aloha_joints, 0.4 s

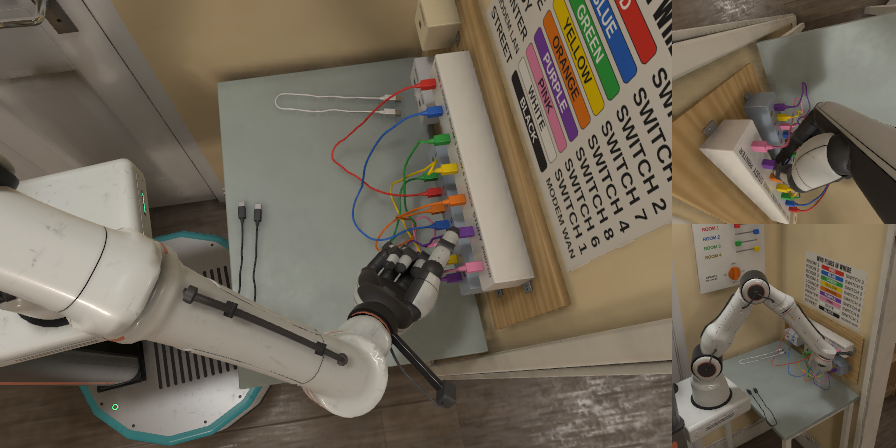R joints 33 27 117 -88 -60 -113, 661 -110 232, 78 62 -2, -5 4 -100, 0, tips 19 56 176, 23 76 179, 9 62 98, -14 58 87, -30 57 79. Torso joints 556. Camera 451 -270 920, 7 32 -95, 97 -24 -1
[0.579, 0.475, 2.034, -1.533, -1.053, -1.965, 0.00, 0.019, 0.056, 0.176, 0.023, 0.076, 0.179, 0.009, 0.062, 0.098, -0.014, 0.058, 0.087, -0.030, 0.057, 0.079, 0.556]

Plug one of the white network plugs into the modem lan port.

[0.580, 0.469, 2.049, -1.521, -1.049, -1.983, 0.00, 0.021, 0.048, 0.176, 0.022, 0.085, 0.179, 0.009, 0.062, 0.105, -0.014, 0.057, 0.092, -0.031, 0.057, 0.082, 0.556]
